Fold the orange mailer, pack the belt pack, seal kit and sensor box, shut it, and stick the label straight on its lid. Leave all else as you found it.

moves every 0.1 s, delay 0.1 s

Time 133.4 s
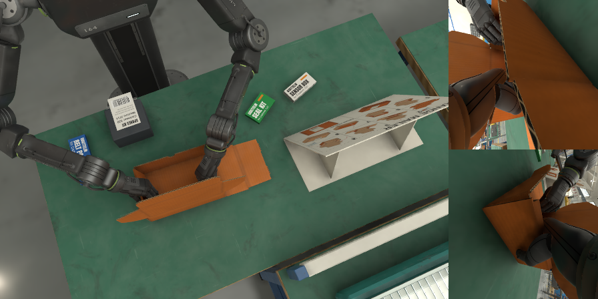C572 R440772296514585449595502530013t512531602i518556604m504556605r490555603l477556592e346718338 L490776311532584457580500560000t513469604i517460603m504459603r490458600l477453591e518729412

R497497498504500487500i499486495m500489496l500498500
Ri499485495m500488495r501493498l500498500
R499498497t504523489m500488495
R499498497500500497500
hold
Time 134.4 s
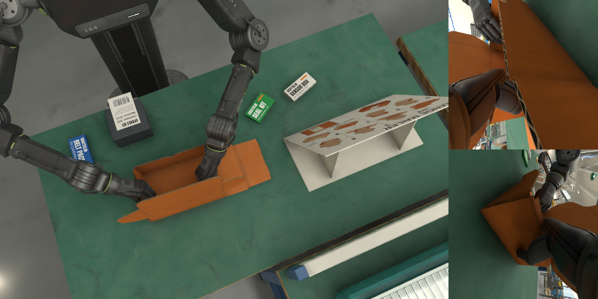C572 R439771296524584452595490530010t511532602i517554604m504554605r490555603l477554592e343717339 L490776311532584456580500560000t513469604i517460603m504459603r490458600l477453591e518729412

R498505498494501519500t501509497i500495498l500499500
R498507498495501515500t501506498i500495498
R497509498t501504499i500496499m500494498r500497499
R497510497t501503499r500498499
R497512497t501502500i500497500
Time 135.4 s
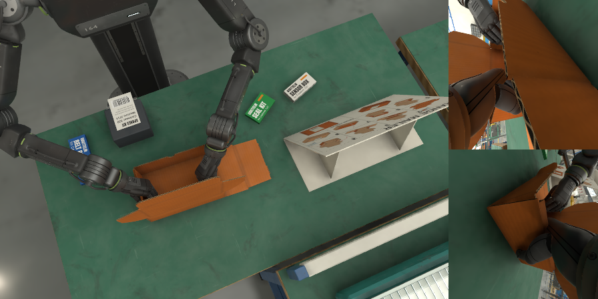C572 R439774296508584447595510529009t511531603i517554604m503553605r489552602l477553592e348718338 L490776311532584456580501560000t513469603i517459604m504459603r490458600l477453591e518729412

Rt502505499i500498500m500497500
hold
R496514496
Ri500498500
Rm501497499
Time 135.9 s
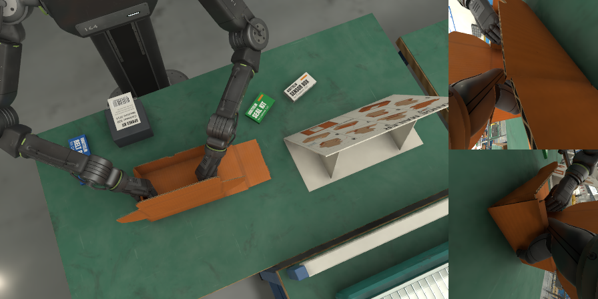C572 R439774297507585448595510529008t511532603i517553604m503552605r489552602l477553592e349718338 L490776311532584456580501560000t513469603i517459604m504459603r490458600l477453591e518729412

Rt502505499
R496514496
R496515496t502506498m500497499
Ri500498499
R496516496
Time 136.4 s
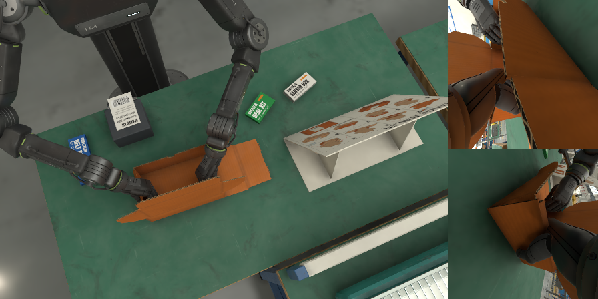C572 R439774297506585448595511529007t511532603i517552605m504551605r489552602l477553592e349718338 L490776311532584456580501560000t513469603i517459604m504458603r490458600l477453591e518729412

hold
R496516496i500499500
hold
hold
hold
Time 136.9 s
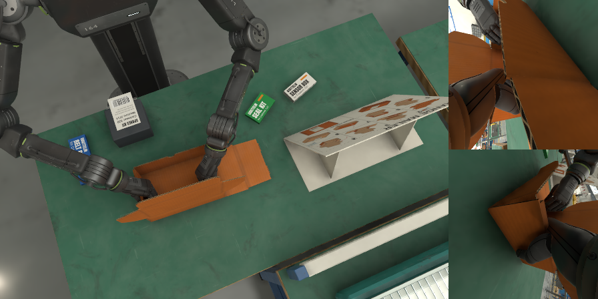C572 R439774297506585448595511529007t511532603i517551604m503551605r489552602l477553592e349718338 L490776311532584456580501560000t513469603i516459604m504458603r490458601l477453591e518729412

R496516496
R496517496
R496518496
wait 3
R496519495
hold
R496520495
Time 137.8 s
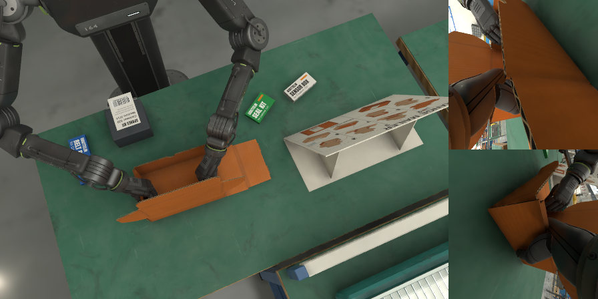C572 R439775297506585448595511529007t511531603i517551604m503550605r489552602l477553592e349718338 L490776311532584456580501560000t513468603i516459604m504458603r490458601l477453591e518729412

hold
R496521495
hold
hold
R495520495
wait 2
R496516495t503510497i500498499m500497499r500499500
R497513496t504519492i500492497m500495498r500498500l500499500
R498509496t505528486i500488495m500492497r500497499
R498506496r500497499l500499500
R499505496t505527486r500497499l500499500
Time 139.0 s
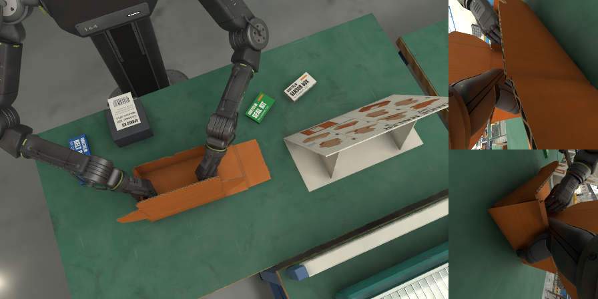C572 R439774297505586449595511529005t511533603i518550604m503550605r489550602l477552592e349718337 L490776311532584456580501560000t513468603i516459604m504458603r490458601l477453591e518729412

Ri499488495l500499500
Rl500499500
R499507497l500499500
R499508497
R499510497
R499512497
R499514497
R499516497
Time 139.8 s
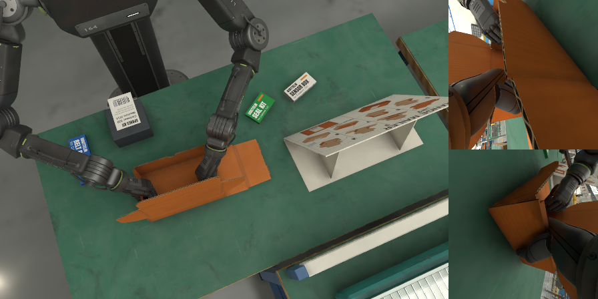C572 R439774297506585448595511529004t512533603i518549604m503550605r489549601l477551592e349718338 L490776311532584456580501560000t513468603i516459604m504458603r490458601l477453591e518729412

R498517496
R498517496
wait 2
R498517496t505525487i499490496l500499500
R498518496t504521490i499493497m501494497
R498519496t504518492i499494498m501495498r501499500
Rt503517493i500495499m500496498
R498520496t503515494i500496499
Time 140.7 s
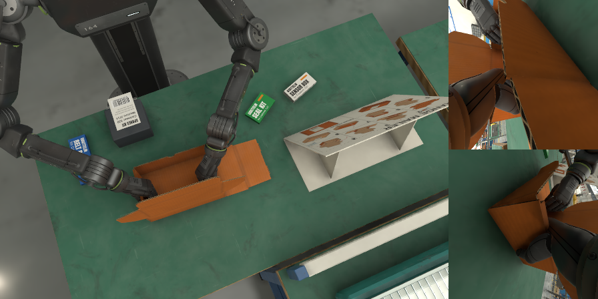C572 R439775297506585448595511529005t511532604i517549604m504549605r490549601l477550591e349718337 L490776311532584456580501560000t513468603i516459604m504458603r490458601l477453591e518729412

R498521496t503514495i500497499m500497499
Rt503514495
Rt503513495i500498499
hold
Rt503513496
hold
Rt503512496
Rt504516494i500497499
R497519495t505525488i500492497m500494497r500498500l500499500
R497517495t506529485i500489496m501493497r500498499 L501515500t502479490i500510495m500504498
Rt506529485 L502507500t501492498i500503499m500501500
R498517496r500497499l500499500 L502498500t500501500i500499500m500499500r500499500
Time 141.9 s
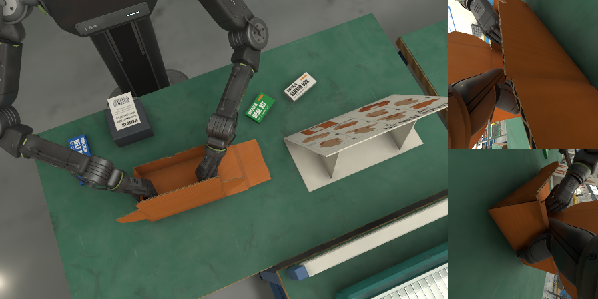C572 R439775297506586449595511529005t511531604i518548603m503548604r490548602l477549591e350718337 L490776311532584456580501560000t513468603i516459604m504458603r490458601l477453591e518729412

Rr500498499 L502487501503498501500t500501500i500499500m500499500r500498500l500498500
Rm500493497 L501478501503497503500t500499500i500501500m500500499r500500499l500499500
Rl500499500 L499470503505493506500t500499500i500500499r500499500l500499500
L497469506508489510500t500502500i500498500m500497500r500497500l500497500
L496469509511485513500t500508500i500489501m500489501r499487501l500493500
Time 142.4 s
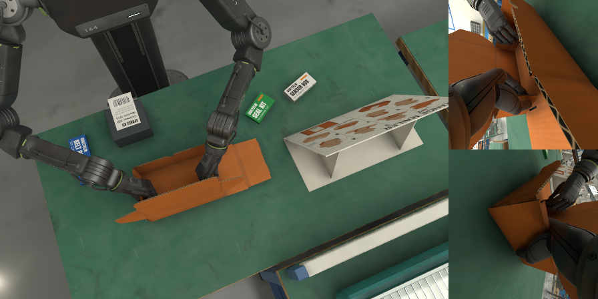C572 R439775297507586449595510529004t511532603i518548604m504548604r490548601l477548591e349718338 L490770313531586460578501562002t513471604i516457604m504457603r490456600l478452591e520728412

L496469510512483515500t500504499i501494501m500493501r500493501l499496500
L495469510512483515500t500506500i501491501m500491501r500492501l499493500
L493470510512482516500t500502500i501495500m499496501r500497501l500496500
L488474510510482517500t500507500i501490500m499492500r500492500l500492500
L482479510507481517500t500502500i500496500m500497500r500497500l500497500
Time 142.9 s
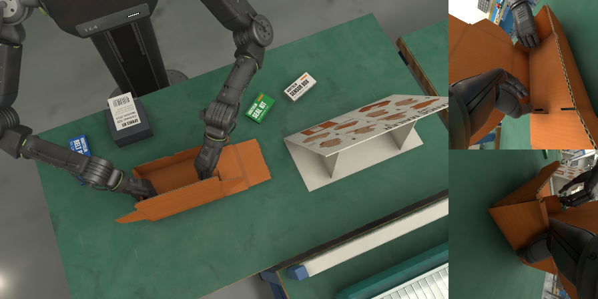C572 R439775297507586449595510529004t511532604i518548604m504548604r490548601l477547591e349718338 L488758318520595478563504578020t513478604i517446605m504445605r490445602l477443591e521727412

L474486510503481517500t500506500i500493500m500493500r500493500l500493500
L466492510500480517500t500502500i500497500m500497500r500497500l500497500
L462496509497480517500t500505500i500494500m500494500r500494500l500494500
L460498509496479517500t500502500i500497500m500497500r500498500l500497500
L460498509495479517500t500504500i500496500m500496500r500497500l500496500
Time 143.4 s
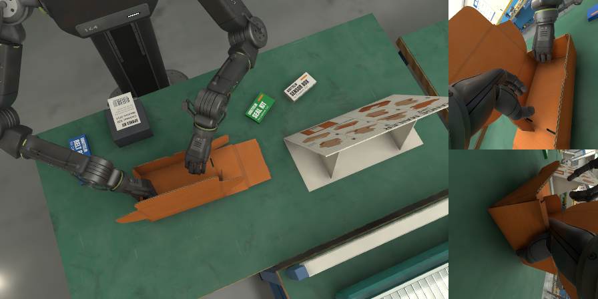C572 R439775297507586449595510529004t511532604i518548604m504548604r490548601l477547591e349718338 L478752323502599485539513591034t512484604i517438605m503438605r489437602l477435591e516732414

L459499509496479516500r500498500
L460503508496481516500r500498500
L462509506496483514500
L469521502497487510500r500499500
L477530498498492506500
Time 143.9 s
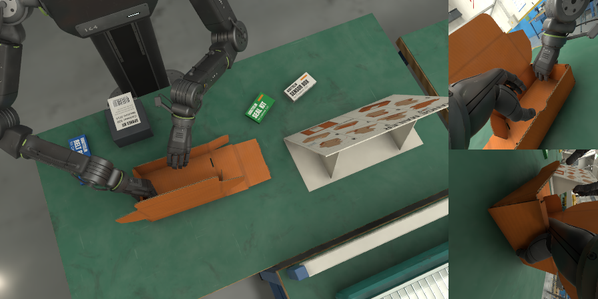C572 R439775297507586449595510529004t511532604i518548604m504548604r490548601l477547591e349718338 L461752326486596477510524597041t512488604i517434605m503434605r489434602l477432591e502742420

L487530492
L496524487
L501513485
L504506485
L503503489
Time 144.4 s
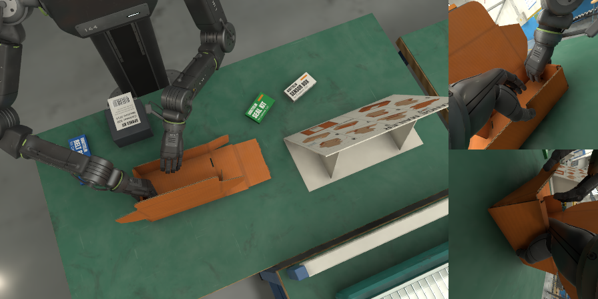C572 R439775297507586449595510529004t511532604i518548604m504548604r490548601l477547591e349718338 L456760324483595474502526596041t512488604i517434605m503434605r489433602l477432591e495746422

hold
hold
hold
Lt499496500
Lt499495500
Lt499494501
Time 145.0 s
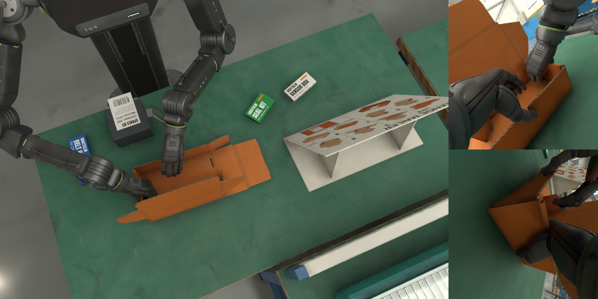C572 R439775297506586449595510529004t511532604i518548604m504548604r490548601l477547592e349718338 L456761322483595475502526597045t513491604i517434605m503434605r489433602l477432591e495745421

L501501496
L502502494t499494500
Lt499493500
L502502493
L502502493
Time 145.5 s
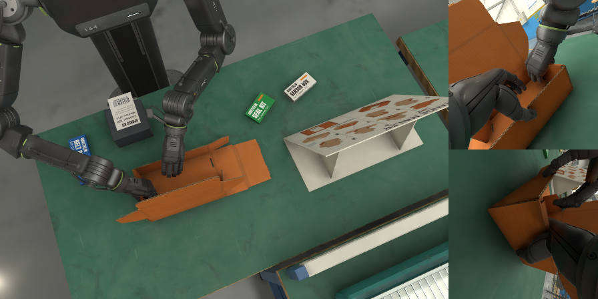C572 R440775297506586449595511529004t511532604i518548604m504548604r490548601l477547592e349718338 L457761322483595475502526597044t513490605i517434605m503434605r489433602l477432591e495745420

L502502493t498492499
hold
L501502494t498490499
hold
Lt498489499
hold
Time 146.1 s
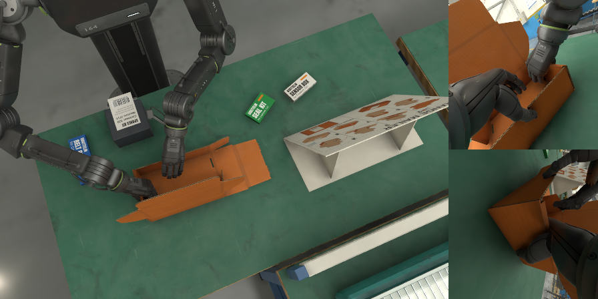C572 R440775297506586449595511529004t511532604i518548604m504548604r490548601l477547592e349718338 L457760321483595475502526597045t513491605i517434605m503434605r489433602l477432591e495745419

L501502496t498488498
Rt505526487i499491496r500499500
R498517496497499501500t504522491i499493498m500495498 L501502498t497487498
R498518496496499502500t503518492i499495498m500496498 L500502499
R498518496496499503500t503516494i499497499m500497499 Lt497487499
R497519496496500504500t503514495r500499500
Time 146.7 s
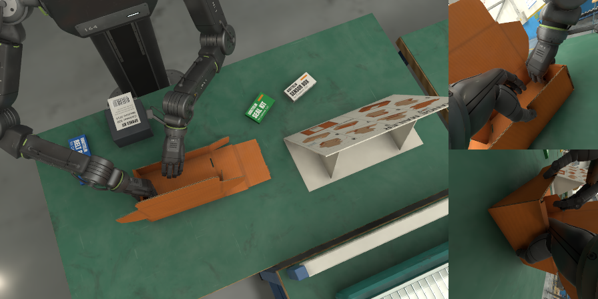C572 R439775297506585448595511529005t511531604i518549604m504548605r490548601l477547592e349718337 L457761321483595475502526597043t513489604i517434605m503434605r489433602l477432591e495745420

R497519496496500503500t503513496i500498499m500497499r500500501
R497520496t503512496 Lt499489499
Rt503511496m500497499r500499500
Rt503510497i500498500r500498499 Lt500489499
hold
Rm500498499
R497520496t502510497r500499500
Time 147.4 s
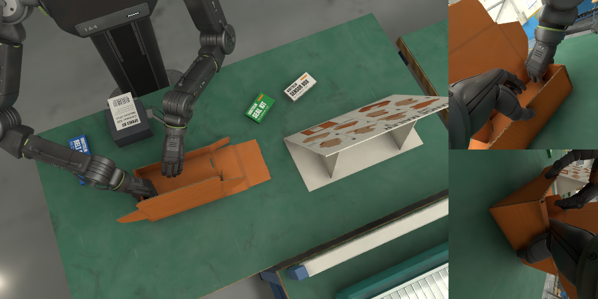C572 R439775297504585448594514530006t511531604i517550604m503549605r490548602l477547592e350718337 L456761322483595475502526597041t512487605i517434605m503434605r489433602l477432591e495745420

hold
Lt500490498
R497520496496500501500
Lt501490498
Lt501490499
L500500497t501493499i500497500m500497500r500498500l500497500
L493497502500503495500t501498500i500494500m500494500r500494500l500494500
Rt503509497i500499499 L485493508500505489500t501495500i500498500m500498500r500498500l500498500
L476489515500508483500t501502500i500494500m500494500r500494500l500496500
L471488518500510480500t500504500i500499500m500500501r500499500l500501500
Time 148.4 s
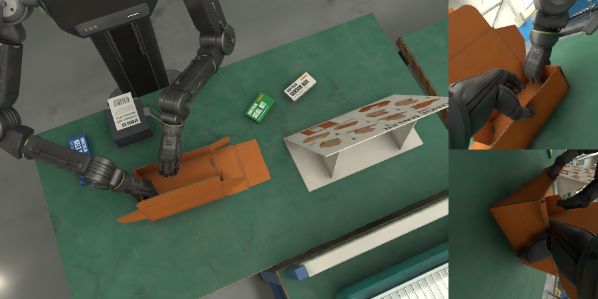C572 R439775297504585448594514530006t511531604i517550604m503549604r490548602l477547592e350718337 L454759323488596475506526596042t513485604i517430605m503430605r489429602l477427592e494745420

L471490514499510480500t500512500i500495500m500495500r500495500l500496499
L473494507499509483500t500506500i500501500m500501500r500501500l500501500
L475497500499509485500t500509500i500496500m500495500r500496500l500495499
L477500496499508486500t500503500i500499500m500499500r500499500l500499500
L479504493499507488500t500507500i500493500m500493500r500493500l500494498e491498483
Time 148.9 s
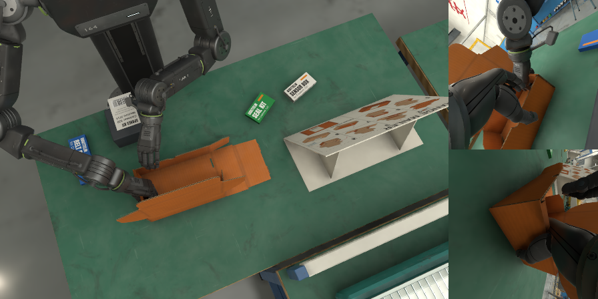C572 R439775297503585448594515530006t511531604i517550604m503549604r490548602l477547592e350718337 L444756328508596473524524594058t513496604i518425605m503425605r489425602l477423591e491746416

L481508492499505491500t500510500i500492501m500490500r500491500l499492496e492498487
L487508493r500492500e494499491
Li500495500r500495500
hold
L500502497
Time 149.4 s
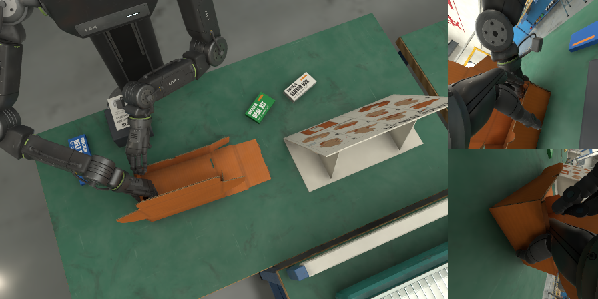C572 R439775297503585448594515530006t511531604i517550604m503549604r490548602l477547592e350718337 L438758326516594472531522592079t513507604i518416606m503415605r489415602l477417589e487745411

Lr500499500
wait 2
L500503496
L500504495
L500506495
L500507496
L500508497
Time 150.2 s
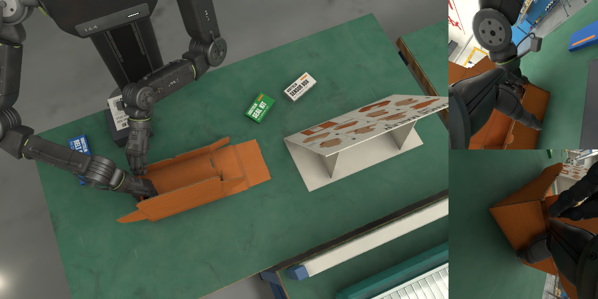C572 R439775297503585448594515530006t511531604i517550604m503549604r490548602l477547592e350718337 L438759325516594472531522592079t513507604i518416606m503415605r489414602l477417588e487745411

L501508498
L501509498
L501509498
L501510497
L501511497i501501500
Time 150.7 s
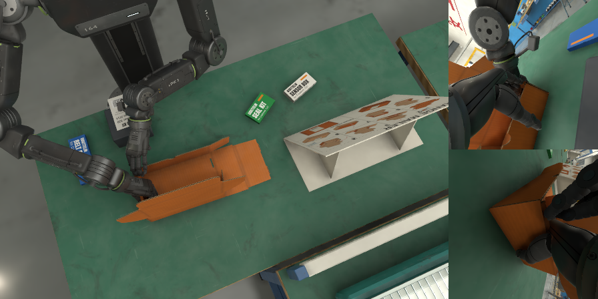C572 R439775297503585448594515530006t511531604i517550604m503549604r490548602l477547592e350718337 L438760325516594470531524592080t513507604i517413605m503415605r489414602l477417588e487745412

L502511497
Li502502500
Li503503500
Li503504500
L502509496503500499500i503504500l500498499
Li504504500
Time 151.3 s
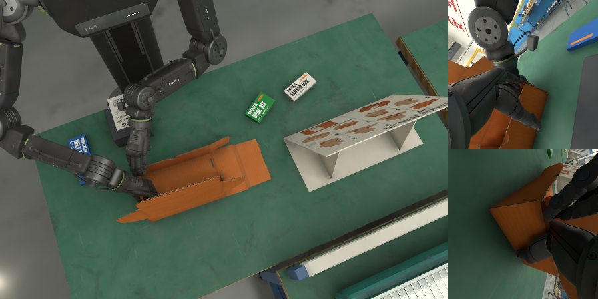C572 R439775297503585448594515530006t511531604i517550604m503549604r490548602l477547592e350718337 L437761326515594469531525592081t513507604i516412604m503415605r489414602l477417588e487746413

L503506497t500497500i503503501m500502500r500502500l500501501
L505495499t500496500i502505501m500504500r500504500
L510483500504501498500t500495500i501508501m500505500r500504500l500504502
L524477499504504497500t500495500i500510501m500505500r500504500
L541475497504508496500t500495500i500508500m500505500r500504500l500503501
L556477494503512495500t500495500i500504498m500505500r500504500l500504502
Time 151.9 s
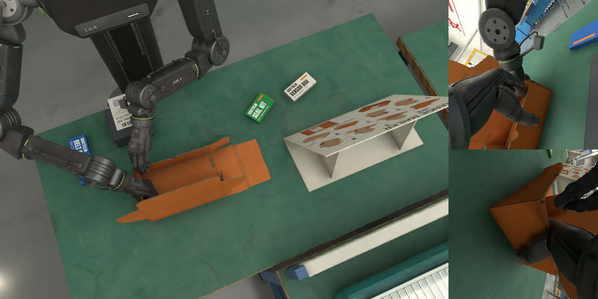C572 R439775297503585448594515530006t511531604i517550604m503549604r490548602l477547592e350718337 L441756326516594471534522591066t513500605i517422607m503421605r489419602l477420590e489745412

L566481491504515494500t500495500i500506499m500505500r500504500
L571485489503518492500t500495500i500502500m500505500r500505500l500506501
L571490489502520491500t500495500i500504500m500505500r500505500
L565496490501522490500t500498500i500501500m500501500r500506500l500504500
L559502490499523490500t500489500i500506500m500502500r500505500
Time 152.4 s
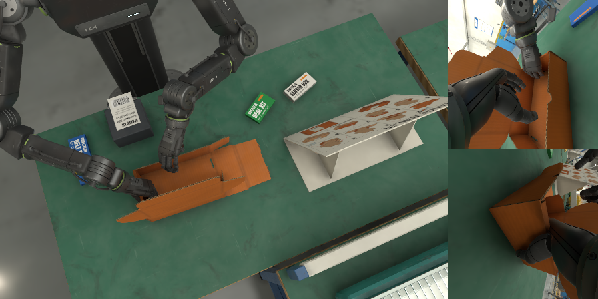C572 R439775297503585448594515530006t511531604i517550604m503549604r490548602l477547592e350718337 L466749324519594470555515582052t513493605i518428606m503428605r489426602l477428592e511735412

L552506490498523490500t500498500i500502500m500503500
R497520496 L548509491498523490500t500492499i500504499m500504499r500502500l500501500
L546510491497523489500t500502500i500501500m500502500
L545512491497523489500t500501500i500501500m500502500r500502500l500502500
L542517490497523490500
